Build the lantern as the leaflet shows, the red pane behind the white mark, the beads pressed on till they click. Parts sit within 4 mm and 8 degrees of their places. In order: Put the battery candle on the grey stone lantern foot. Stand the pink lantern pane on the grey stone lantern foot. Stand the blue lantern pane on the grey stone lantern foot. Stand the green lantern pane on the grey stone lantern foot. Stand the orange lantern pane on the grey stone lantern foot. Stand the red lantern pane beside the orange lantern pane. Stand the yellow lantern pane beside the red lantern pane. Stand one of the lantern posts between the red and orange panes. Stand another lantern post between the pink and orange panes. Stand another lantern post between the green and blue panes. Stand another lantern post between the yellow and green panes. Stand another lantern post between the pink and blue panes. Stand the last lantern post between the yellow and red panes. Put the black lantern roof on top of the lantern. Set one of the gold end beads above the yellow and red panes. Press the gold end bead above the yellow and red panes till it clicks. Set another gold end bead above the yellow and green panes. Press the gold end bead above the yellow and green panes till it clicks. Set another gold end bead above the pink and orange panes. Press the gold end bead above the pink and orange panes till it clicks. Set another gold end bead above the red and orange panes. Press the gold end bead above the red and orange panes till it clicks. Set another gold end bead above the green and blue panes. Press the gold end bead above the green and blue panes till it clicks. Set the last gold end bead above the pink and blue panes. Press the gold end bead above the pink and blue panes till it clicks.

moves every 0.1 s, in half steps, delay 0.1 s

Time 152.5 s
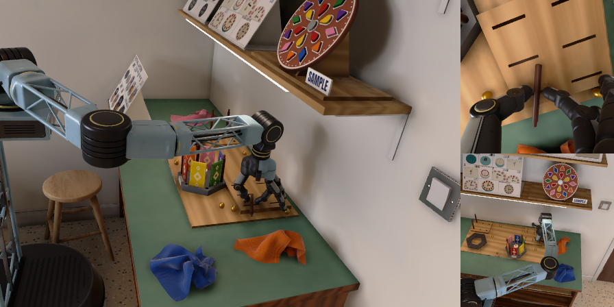C526 R540670523501599512600500494016t500479676i530609669m500519678r470610668e436598461

Ri500513490r500511491
Ri500510492
Ri500505496r500503497
Ri500501499
Ri500503497
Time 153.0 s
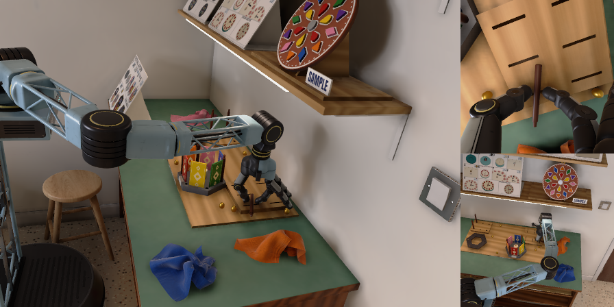C526 R540670523501599512600500494017t500479676i530622659m500519678r470624658e436598461

R498494500i500503497
R498482500500504500500e500496498
R500472498500516500500e497490495
R499468496500530500500e496486493
R499474496498544502500t500497500m500503500e494486493
R499482494498552502500e494492493
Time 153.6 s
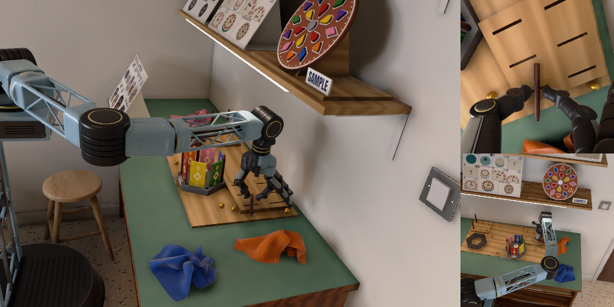C526 R540665523502599512599500484017t500479676i530622659m500519678r470624657e436597460

R499492494498558502500
R499496494500558502500i500504496
R499498494498558502500
R499498494498558502500
R499498494498558502500e497494496
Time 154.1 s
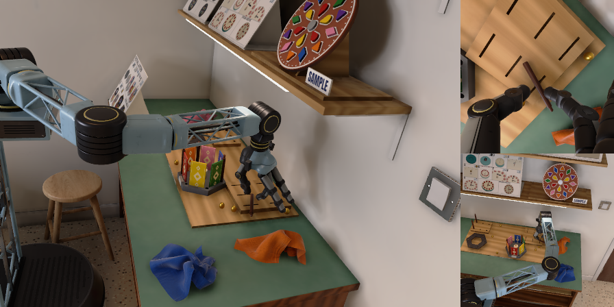C526 R539662521505599509576502435023t500476676i530622659m500522678r470624657e434594458

R499498494498558502500
R501500494496560503500e500502502
R501498494496560503500
R498500492496558503500
R500500490499558504500
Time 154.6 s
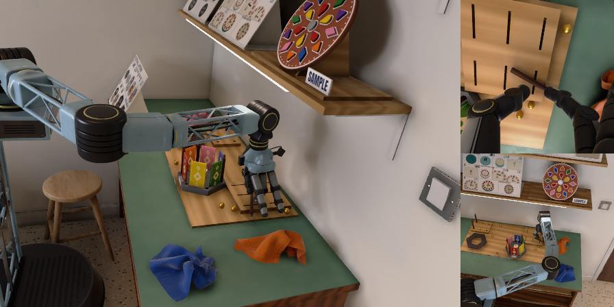C526 R539662519507600504538501407023t500476676i530622659m500522678r470624657e434594459

R500500492499558504500
R500500492499558504500
R498498492499558506500e506500507
R500498490500558508500e509504513
R502500489500558510500
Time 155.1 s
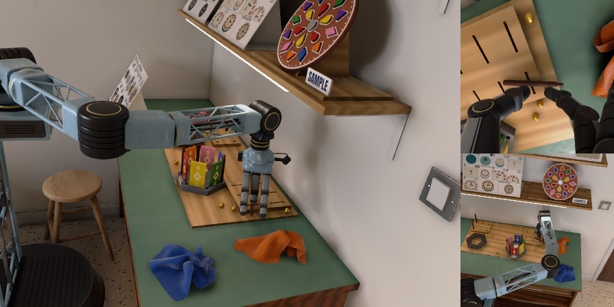C526 R539662516503600501482501402023t500476676i530622659m500522678r470624657e436593460

R502500489500558510500
R500504488502556512500
R502500487505556513500
R500498488507556515500
R500500488509556514500e506518507
